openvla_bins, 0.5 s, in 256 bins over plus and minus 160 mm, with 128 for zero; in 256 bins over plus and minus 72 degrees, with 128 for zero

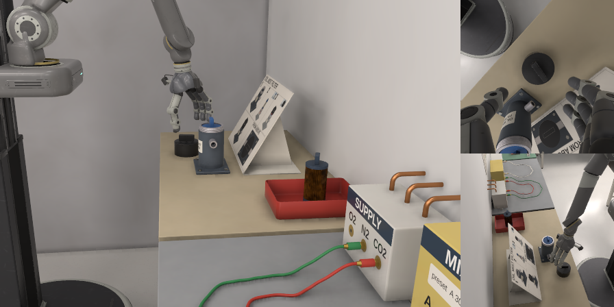R -142 -117 1619, 10 93 35, 62 -34 71, 112, tips 0 -69 176, 30 66 178, 0 67 178, -30 66 178. Base. Camera 508, 2 -95 -30

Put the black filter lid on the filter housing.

117 134 151 121 83 123 188 128 128 128 128 128 128 128 128 128 128 128 128 128 128 128
